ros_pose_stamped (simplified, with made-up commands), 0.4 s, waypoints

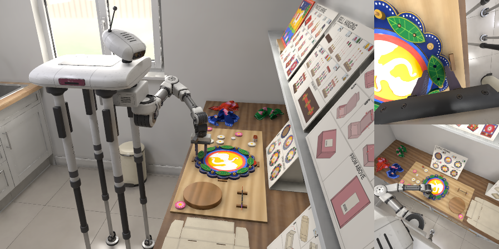R 533 85 59, 0 0 -100, -100 -1 0, 39. Base. Camera 774 -1497 1005, -18 89 -43, 98 19 -2
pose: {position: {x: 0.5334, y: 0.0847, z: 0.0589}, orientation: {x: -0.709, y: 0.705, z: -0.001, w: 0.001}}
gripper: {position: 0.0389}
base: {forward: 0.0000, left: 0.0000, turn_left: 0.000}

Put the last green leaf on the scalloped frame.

pose: {position: {x: 0.5327, y: 0.0838, z: 0.0514}, orientation: {x: -0.709, y: 0.705, z: -0.002, w: -0.003}}
gripper: {position: 0.0330}
base: {forward: 0.0000, left: 0.0002, turn_left: 0.000}
